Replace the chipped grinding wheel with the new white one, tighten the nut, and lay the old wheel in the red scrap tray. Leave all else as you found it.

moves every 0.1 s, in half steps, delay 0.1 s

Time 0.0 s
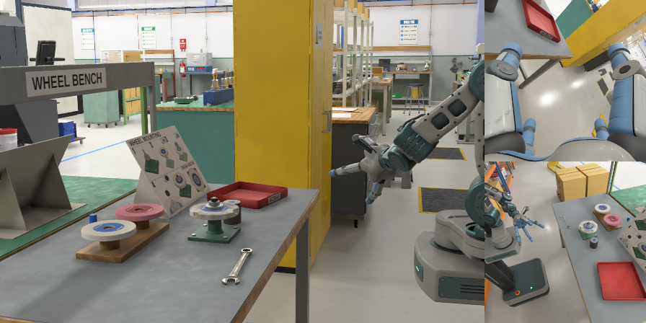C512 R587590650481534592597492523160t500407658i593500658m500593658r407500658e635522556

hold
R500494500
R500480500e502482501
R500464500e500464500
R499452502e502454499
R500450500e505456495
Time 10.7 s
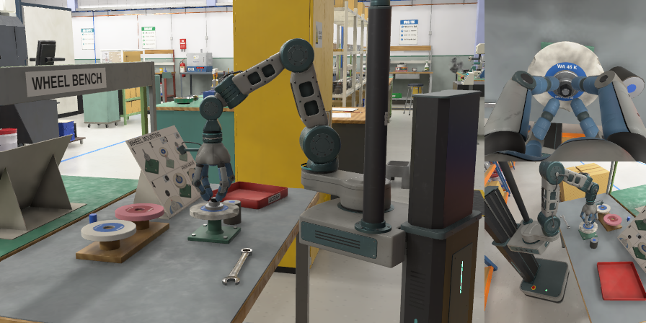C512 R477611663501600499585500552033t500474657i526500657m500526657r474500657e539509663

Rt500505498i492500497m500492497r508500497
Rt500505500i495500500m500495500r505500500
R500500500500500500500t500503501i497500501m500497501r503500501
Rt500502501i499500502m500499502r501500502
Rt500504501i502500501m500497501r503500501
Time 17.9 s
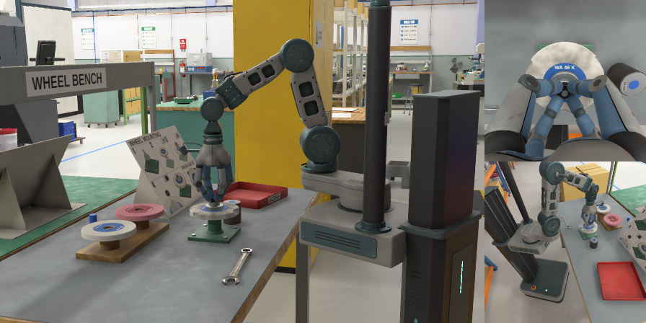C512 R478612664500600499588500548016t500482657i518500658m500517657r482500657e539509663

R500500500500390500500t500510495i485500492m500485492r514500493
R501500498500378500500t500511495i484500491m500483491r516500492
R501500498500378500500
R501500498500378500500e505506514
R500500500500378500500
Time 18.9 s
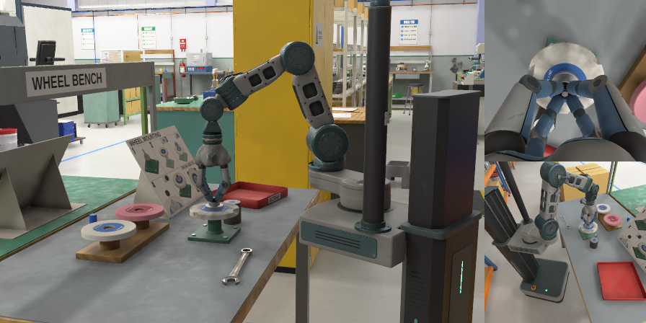C512 R477612664500600500419501559014t500483657i517500657m500516657r483500656e540511667

R502500501500378500500
R502500501500378500500
R502500501500378500500
R502500501500378500500t500511494i484501491r515501491
R502500501500378500500i484501491r515501491
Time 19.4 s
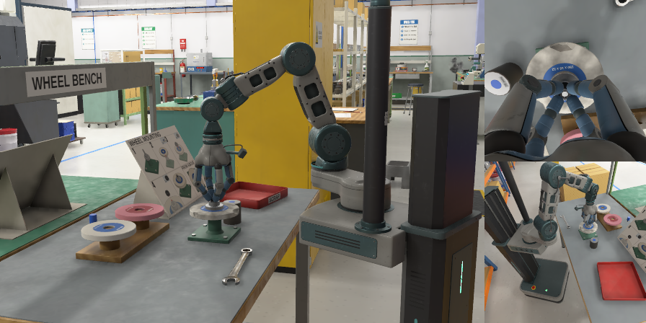C512 R477612663500600500411500454014t500483657i517500657m500516657r483500656e540511668

R502500501500378500500i484501491r515501491
R500500500500378500500i484501492r515501492
R499500502500378500500i484502492r515502493
R499500502500378500500i484502492r515502493
R500500500499378502500i484502491r515502492
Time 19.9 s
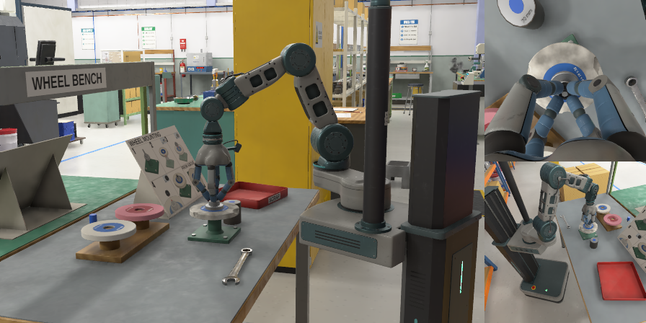C512 R478612663501600500502500400014t500483656i517500657m500516657r483500656e540512668

R500500500499378502500i484502491r515502492
R500500500500376500500i484502491r515502492
R500500500500406500500t500506497i492501496m500491495r508501496
Rt500501500i500500501m500501500r500500501
R498500499500518500500t500498500i502500500m500502500r498500500
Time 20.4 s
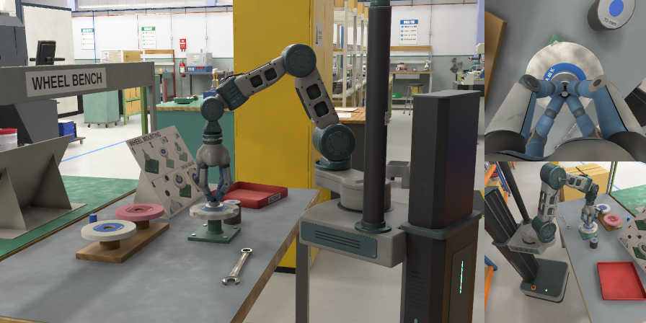C512 R478612664501600500587499451014t500483656i517500657m500516657r483500656e541512669

R498500499500576500500t500496500i504500500m500504500r496500500e501504502
R500500500500610500500t500494500i506500499m500507500r494500499
R502500501500620500500i506500499m500507500r494500500
R501500498500622500500i504500500m500505500r496500501
R498500499500622500500t500498500m500502500
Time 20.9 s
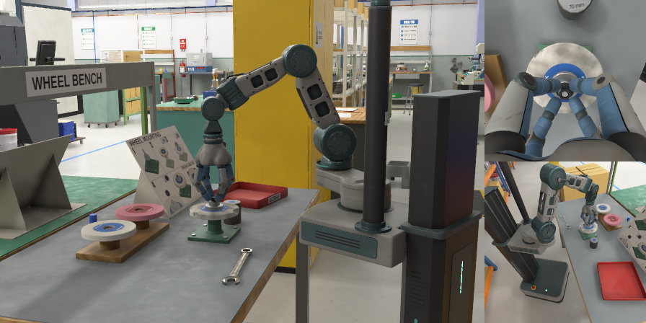C512 R478611664500600499541499409027t500477657i523500657m500523657r477500657e541513669

R500500500500622500500
R499500502501622498500
R500500500501622498500t500500501
R502500501500622500500
R502500501500622500500
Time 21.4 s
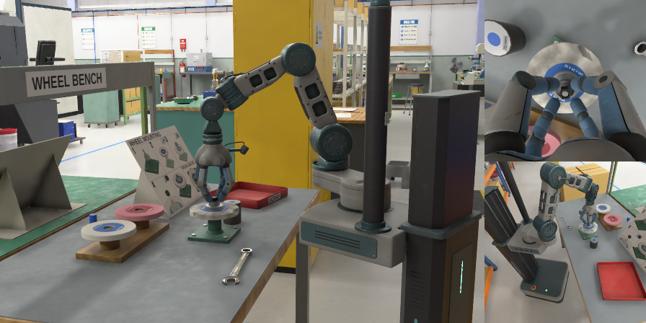C512 R477612663500600500446500416031t500475657i525500657m500525657r475500658e540512668

R499500502500622500500
R498500499500622500500
R500500500500620500500
R502500501500620500500e499502502
R500498500500622500500
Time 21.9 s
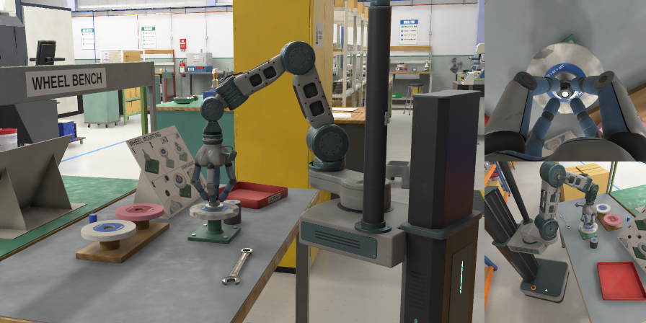C512 R478612663500600500402500522031t500475658i525500657m500525657r475500658e540510667

R500498500500622500500
R500500500500622500500
R500500500500622500500
R500500500500622500500
R500500500500620500500
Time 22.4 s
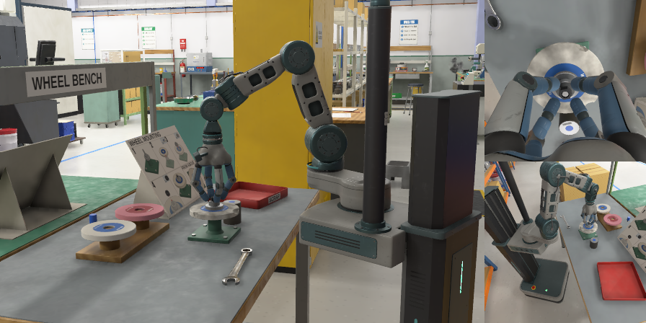C512 R477612663501600500465500594031t500475658i525500657m500525657r475500658e539510666

R500500500500620500500
R502500501500622500500t500506500i490500500m500490500r505500500
R500500500500622500500
R500500500500594500500t500506500i495500500m500495500r505500500
R500500500500548500500t500505500i496500500m500496500r505500500
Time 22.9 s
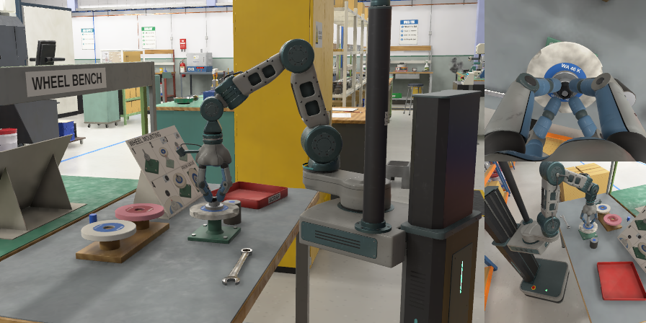C512 R478612664500600499576500565021t500479658i519500658m500519658r478500658e539509664

Ri500500499m500500499r505500500
Rt500504498i493500497m500493497r505500497
Rt500507496i488500494m500488494r509500495
R502500501500492500500t500507495i486500494m500487494r510500494
R502498501500450500500t500508496i486500494m500487494r511500495
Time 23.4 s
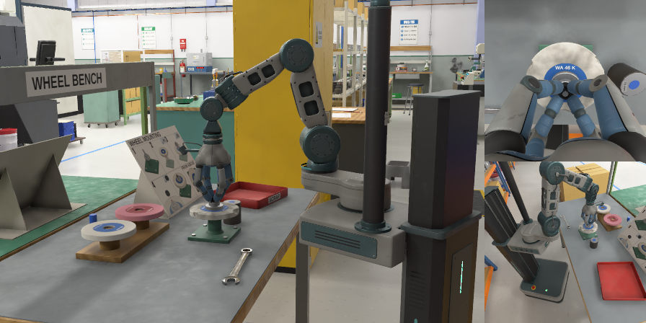C512 R477612664500600499588500548015t500483658i518500657m500517657r482500657e539509663

R502498501500406500500
R502498501500382500500t500509496i485500493m500486493r512500494
R502498501500378500500t500510495i483500491m500484492r514500493
R502498501500376500500t500511494i481500490m500482491r515500492e506506514
R502498501500376500500
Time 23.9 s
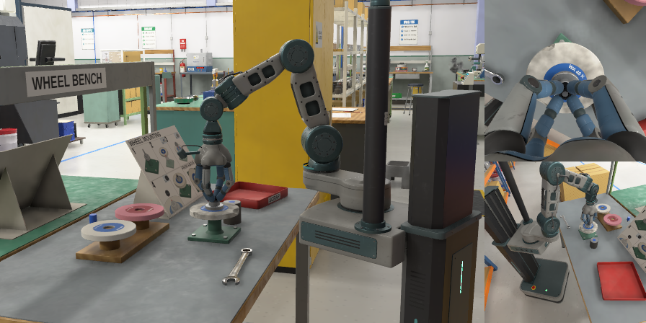C512 R477612664500600500529500596015t500483657i517500658m500517657r482500657e539509665

R502498501499378502500
R502498501498378499500m500482490
R501498502498378499500
R502498501500378500500
R502498501500378500500
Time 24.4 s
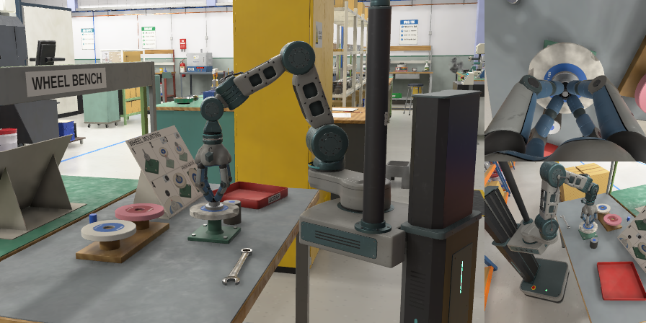C512 R477612664500600499427501568014t500484657i517500658m500517657r483500657e540511667

R502498501500376500500
R501498502500376500500
R502498501500378500500
R502498501500378500500
R502498501500378500500
